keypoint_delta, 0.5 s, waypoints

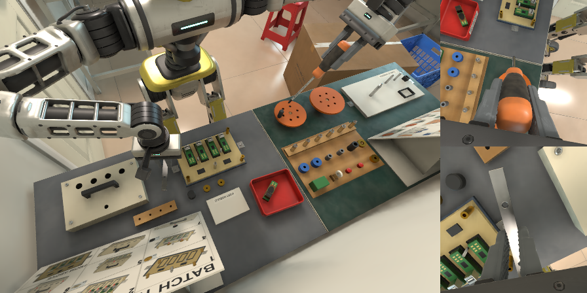R -131 570 250, -1 100 0, -100 -1 -7, 13. L 301 365 456, -45 87 -20, -41 0 91, 29. Base. Camera 1451, 4 88 48, 100 -5 0

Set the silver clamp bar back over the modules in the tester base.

R599505545481500482523500518 L501500501511500474489500524 B500500500
